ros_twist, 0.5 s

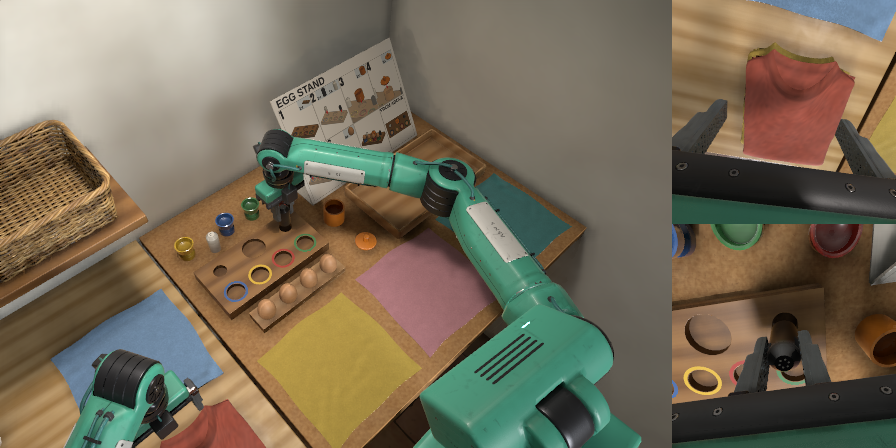R 757 -206 91, 0 0 -100, 0 -100 0, 29. L 477 281 169, -1 0 -100, 0 -100 0, 110. Base. Camera 90 266 1070, 44 -43 -79, -69 -72 1

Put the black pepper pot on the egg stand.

right_twist: {linear: {x: 0.001, y: 0.000, z: -0.051}, angular: {x: 0.01, y: -0.01, z: 0.00}}
right_gripper: {position: 0.022}
left_twist: {linear: {x: 0.000, y: 0.000, z: 0.000}, angular: {x: 0.00, y: 0.00, z: 0.00}}
left_gripper: {position: 0.110}
cmd_vel: {linear: {x: 0.000, y: 0.000}, angular: {z: 0.000}}
